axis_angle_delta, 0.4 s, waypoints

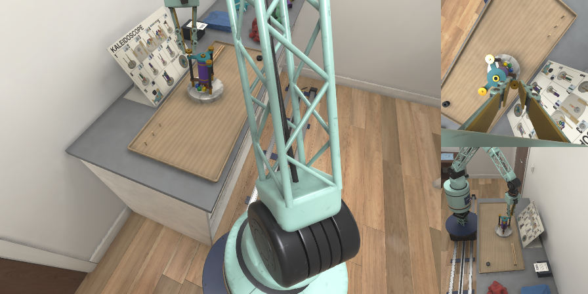R 793 -242 239, 0 0 -100, 53 85 0, 26. Base. Camera 38 166 718, 46 -35 -82, -61 -79 0

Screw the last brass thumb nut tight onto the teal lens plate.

position: 0.0 0.0 -1.1; rotation: 0.05 -0.99 -0.12 0.1; gripper: 1.7
base: 0.0 0.0 0.0
